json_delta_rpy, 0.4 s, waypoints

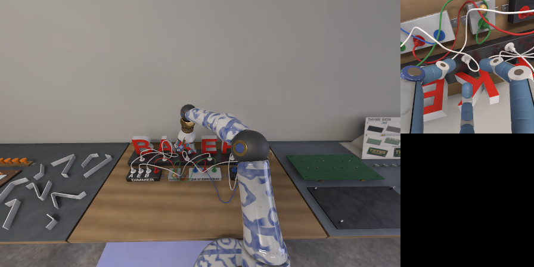R 603 220 203, 14 12 -98, 67 72 19, 41, tips 0 -28 147, 25 14 146, -25 14 146. Base. Camera 28 149 718, 82 -2 -58, -2 -100 0

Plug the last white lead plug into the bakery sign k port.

{"arm": {"position": {"x": -85.7, "y": 6.2, "z": 39.7}, "rotation": {"roll": 0.0, "pitch": 0.6, "yaw": 0.0}, "thumb": {"thumb_x": 0.0, "thumb_y": -0.5, "thumb_z": 0.0}, "index": {"index_x": 0.1, "index_y": 0.2, "index_z": 0.1}, "middle": {"middle_x": 0.0, "middle_y": 0.1, "middle_z": -0.1}}, "base": {"forward": 0.0, "left": -0.1, "turn_left": 0.0}}
